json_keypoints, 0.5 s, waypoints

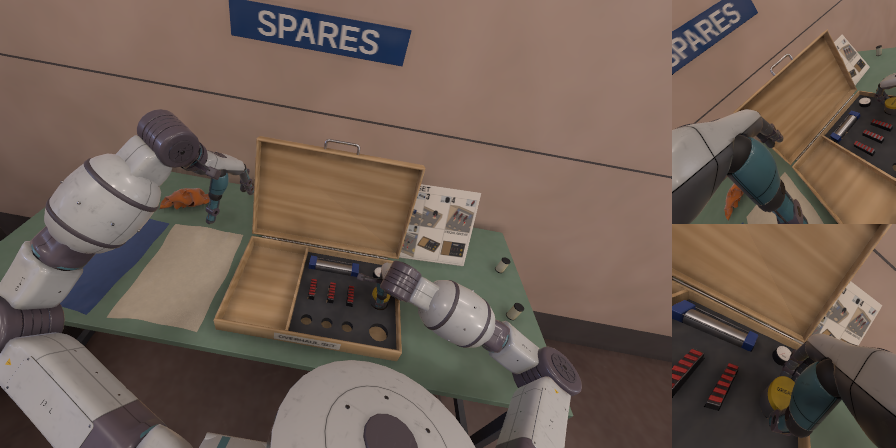R 704 -90 80, 0 0 -100, 98 -20 0, 49, tips 22 20 153, 30 91 154, 6 89 154. L 680 377 382, 1 0 -100, -94 33 -1, 119, tips 21 14 152, 30 -130 154, 6 -130 154. Base. Camera 62 102 928, 74 0 -67, 11 -98 13
{"right": {"points": [703.7, -90.7, 200.3, 670.1, -83.3, 80.2, 738.2, -97.0, 80.4], "thumb": [21.7, 19.8, 153.4], "index": [30.1, 90.5, 154.3], "middle": [6.1, 88.8, 154.0]}, "left": {"points": [679.5, 377.6, 501.7, 614.9, 400.5, 381.1, 745.9, 354.0, 382.2], "thumb": [21.4, 13.7, 151.9], "index": [29.9, -129.6, 153.6], "middle": [5.8, -130.1, 154.5]}, "base": [0.0, 0.0, 0.000]}

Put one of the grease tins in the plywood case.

{"right": {"points": [705.7, -94.3, 197.9, 679.5, -88.4, 77.8, 732.9, -99.1, 78.0], "thumb": [22.7, 43.8, 149.3], "index": [29.9, 75.5, 151.3], "middle": [6.5, 78.8, 151.1]}, "left": {"points": [679.4, 378.0, 501.6, 614.8, 400.8, 381.0, 745.8, 354.4, 382.1], "thumb": [21.5, 13.6, 151.9]}, "base": [0.1, -0.1, 0.000]}
